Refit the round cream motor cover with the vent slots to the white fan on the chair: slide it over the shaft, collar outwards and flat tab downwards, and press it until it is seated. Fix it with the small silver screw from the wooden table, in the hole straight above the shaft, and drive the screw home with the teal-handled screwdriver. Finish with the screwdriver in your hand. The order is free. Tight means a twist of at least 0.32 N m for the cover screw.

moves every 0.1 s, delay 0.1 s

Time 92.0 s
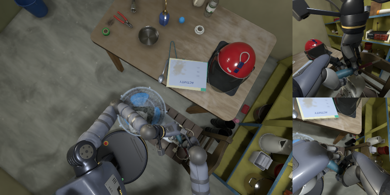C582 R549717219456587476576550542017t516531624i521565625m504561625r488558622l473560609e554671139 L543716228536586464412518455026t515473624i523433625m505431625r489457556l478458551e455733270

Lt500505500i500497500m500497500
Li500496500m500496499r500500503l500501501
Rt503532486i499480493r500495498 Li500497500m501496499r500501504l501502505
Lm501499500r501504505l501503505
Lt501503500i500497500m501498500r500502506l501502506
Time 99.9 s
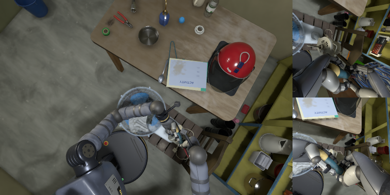C582 R549717219456587476576550542017t515531624i520565625m504561625r488556621l473560609e554671139 L545719225540491409465406494041t515485624i524429625m506429625r490460566l479461559e452746256

Rr501498499 Li500509500m500508500
Rt500524492i499483494 Lt500489499i499502499m500502499r500500499l500500499
Rt500527490i499481493m500494498r500497499 Lt501474495i499506497m499506496r500500497l500500498
Rt501530488i499479492m501493497r500497499 Lt503463489i498511495m499511494l501500497
Rt501532487 Lt502479494i499508497m500507496r500500497
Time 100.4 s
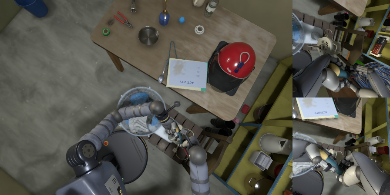C582 R549717219456587476576550542017t515531624i520565625m504561625r488557621l473560609e554671139 L545719225540491409465406494018t516471622i523437624m506439622r490460564l479461557e452746256

Rt501528489i500480493 Lt501487497i499510498m500506499r500500497l501499497
Rt500522492i500484494m500495498 Lt501483495i499512497m500508498
Rr500498499 Lt502478493i498514496m500510497r500500497l500500498
Rt500525491i499482494m500494498r500497499 Lr500500497l500500498
Rt500521493i500485495m500495498r500498499 Lt502475491i498516495m500511496l500500498
